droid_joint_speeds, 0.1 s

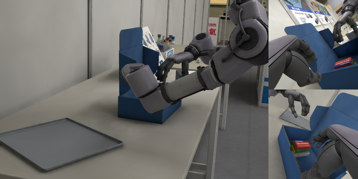R joints -30 6 106 -115 58 103, 262 -61 934, 8 36 -93, 55 76 35, 76, tips 15 2 124, 25 92 126, 5 92 125, -15 93 122, -38 92 108. L joints -32 21 93 -60 54 62, 286 182 955, 37 -57 -73, -44 59 -68, 30, tips 15 -24 124, 22 -70 125, 5 -69 126, -13 -70 122, -33 -71 109. Torso joints 617. Base. Camera -268 1232 1242, 46 -85 -24, -88 -48 3

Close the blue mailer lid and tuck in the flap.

[-0.14, -0.03, -0.50, 1.29, -0.01, -1.06, 0.21, 0.000, 0.000, 0.000, 0.000, 0.000, 0.000, 0.000, 0.000, 0.000, 0.000, 0.000, 0.000, 0.000, 0.000, 0.000, 0.00, 0.01, 0.00, 0.01, 0.00, 0.00, 0.69, 0.000, 0.000, 0.000, 0.000, 0.000, 0.000, 0.000, 0.000, 0.000, 0.000, 0.000, 0.000, 0.000, 0.000, 0.000, 0.000, 0.000, 0.000, 0.00]
